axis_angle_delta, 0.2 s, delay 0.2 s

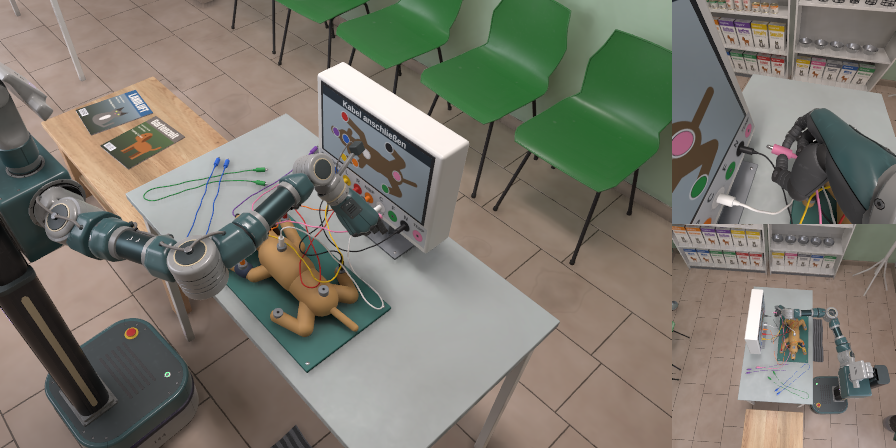R 583 -574 197, 55 4 -83, -15 -98 -15, 2, tips 19 34 106, 18 57 108, 7 45 62, -10 43 56, -22 41 51. Base. Camera -143 -1164 1209, 48 48 -74, 71 -71 0

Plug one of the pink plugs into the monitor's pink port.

position: 3.3 -5.3 -6.0; rotation: 0.33 -0.31 0.89 4.7; gripper: 0.0; thumb: 0.1 1.2 -0.7; index: 0.3 -1.2 -0.7; middle: 0.0 -0.1 0.0; ring: 0.0 0.0 0.0; little: 0.0 0.0 0.0
base: 0.0 0.0 0.0
